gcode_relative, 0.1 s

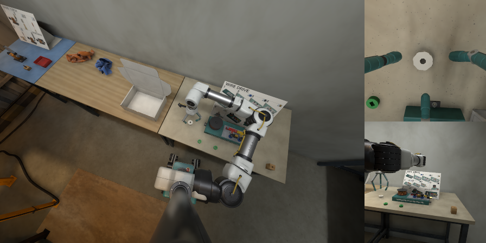R 458 23 86, 0 0 -100, 81 -59 0, 81, tips 0 -47 200, 41 24 200, -41 24 199. Base. Camera 94 7 955, 35 8 -93, 21 -98 0

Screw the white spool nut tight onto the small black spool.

G91 G1 X-0.2 Y-0.4 Z-2.7 A0.0 B0.1 C0.2 S81.3
